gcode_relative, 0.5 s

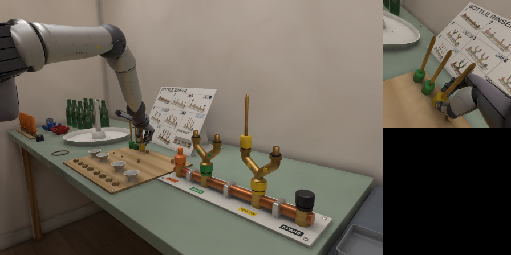R 577 122 36, -8 30 -95, 97 26 0, 19, tips 13 22 104, 19 55 105, 4 54 106, -8 35 48. Base. Camera -16 -775 318, 69 70 -20, 71 -71 -1

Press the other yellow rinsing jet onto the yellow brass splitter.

G91 G1 X19.6 Y-33.6 Z64.8 A0.1 B0.0 C-1.3 S4.2
M100 (ring) 0.0 1.2 -1.1
